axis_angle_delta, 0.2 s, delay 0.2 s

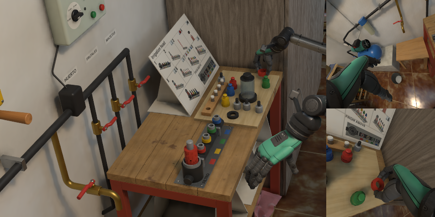R 308 -686 815, 2 -1 -100, 58 -82 2, 35, tips 15 22 124, 24 72 125, 6 71 125, -10 40 61, -21 40 55. L 428 305 1075, 0 0 -100, -99 -17 0, 96, tips 15 12 123, 21 -106 124, 4 -106 125, -13 -107 122, -28 -104 102. Base. Camera 594 1346 1970, 7 -84 -54, -99 -1 -11

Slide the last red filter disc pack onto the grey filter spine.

right position: 1.4 2.7 9.2; rotation: 0.03 -0.01 1.00 4.5; gripper: 2.0; thumb: 0.1 1.4 -0.3; index: -0.1 -0.8 -0.2; middle: 0.0 -0.7 -0.2; ring: 0.0 0.1 -0.4; little: 0.0 0.0 -0.3
left position: 0.0 0.0 0.0
